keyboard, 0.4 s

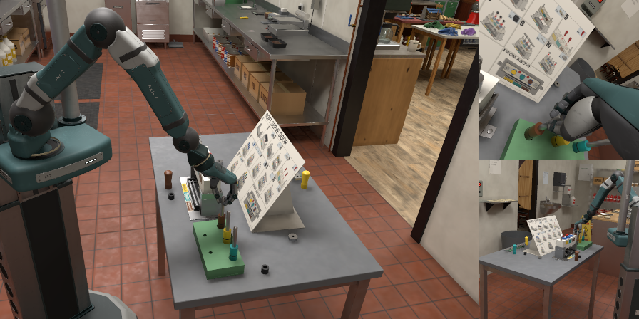R 1 724 1037, 1 100 0, 100 -1 -4, 4, tips 15 36 124, 21 56 125, 4 54 125. Base. Camera 1714, 4 49 87, 100 -7 0

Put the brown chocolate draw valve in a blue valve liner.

> r18 x4
